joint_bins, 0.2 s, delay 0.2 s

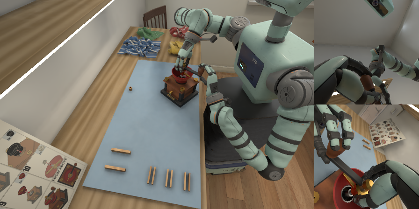R joints 95 50 -50 126 106 -102 87, 426 -14 178, 0 0 -100, 77 64 0, 29, tips 12 16 105, 20 58 106, 5 58 105. L joints 15 33 -15 139 134 -23 -66, 361 48 202, 30 -95 -8, -7 7 -100, 34, tips 12 -13 104, 20 -58 105, 5 -63 106. Torso joints 182. Camera 598 555 594, -6 -65 -76, -100 9 0

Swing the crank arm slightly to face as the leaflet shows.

128 128 128 128 128 128 128 44 128 128 128 128 128 128 128 127 127 128 128 128 128 128 128 128 62 128 128 128 128 128 128 128 128 128 128
